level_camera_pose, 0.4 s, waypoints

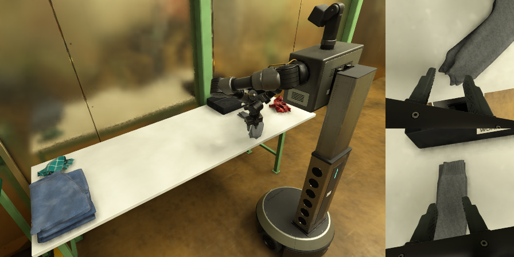R 446 844 1606, -52 80 31, 67 16 72, 41. L 356 883 1343, 3 95 30, 97 -10 24, 46. Base. Camera 964, -4 54 84, 100 7 0
R612711651448580531567516572041 L589721586503595530597490524046 B500500500

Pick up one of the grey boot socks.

R614712639437571531552509585038 L591724587500598518575488565046
